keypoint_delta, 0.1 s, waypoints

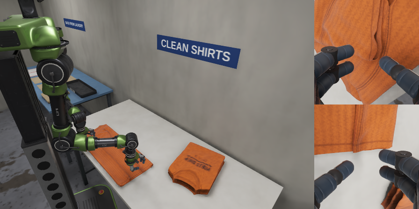R -116 927 851, 31 87 39, 54 -50 67, 31, tips 0 -25 145, 12 23 146, -12 23 147. L -508 926 1118, 20 83 52, -29 56 -78, 31, tips 0 24 145, 12 -24 146, -12 -23 147. Base. Camera 1017, 0 50 87, 100 1 0

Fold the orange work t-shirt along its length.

R505490498498501498502496504t500499501i500500500m500500500 L504490502500501499503496505t500501500i500500500m500500500 B500500500
